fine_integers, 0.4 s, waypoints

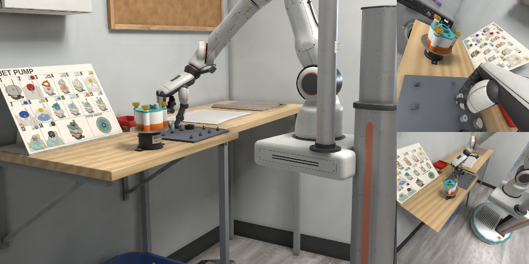R 544 212 894, 2 4 -100, 42 91 5, 1, tips 22 51 177, 23 84 178, 9 62 98, -14 58 87, -30 57 79. Base. Camera -777 1357 1174, 71 -68 -18, -70 -72 -2
54382,21221,89382,6758,30579,701,64,2152,5094,17673,2271,8387,17810,941,6189,9813,-1395,5790,8662,-3034,5664,7866,0,0,0

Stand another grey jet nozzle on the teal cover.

48841,31656,98744,6757,30581,688,9,2140,5533,17591,2265,8100,17714,930,6189,9818,-1406,5810,8625,-2992,5610,7899,-5,-4,2
